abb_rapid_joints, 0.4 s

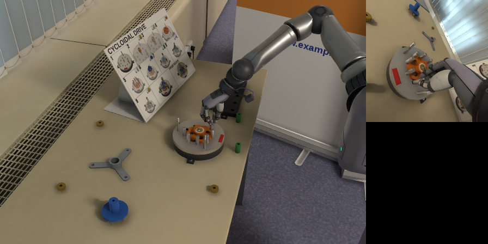R joints 129 51 37 112 86 29 -149, 516 -135 82, 0 0 -100, 87 49 0, 4, tips 13 31 104, 20 45 105, 5 48 106, -8 36 48. Torso joints 754. Base. Camera 306 917 903, 22 -76 -61, -96 -28 0
MoveAbsJ [129.4,50.8,37.4,111.7,86.2,29.3,-148.9], vmax, fine, tool0;
g_MoveTo 3.6;
Set_thumb [12.7,30.6,104.4];
Set_index [19.8,45.3,105.5];
Set_middle [4.5,48.3,105.8];
Set_ring [-8.1,35.7,47.7];
Set_torso [754.1];
Set_base [0.0,0.0,0.0];

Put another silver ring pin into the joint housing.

MoveAbsJ [128.7,50.5,37.1,111.5,85.0,28.5,-148.0], vmax, fine, tool0;
g_MoveTo 0.0;
Set_thumb [12.2,38.8,101.6];
Set_index [19.0,41.9,104.3];
Set_middle [4.5,42.6,103.1];
Set_ring [-8.1,35.7,47.6];
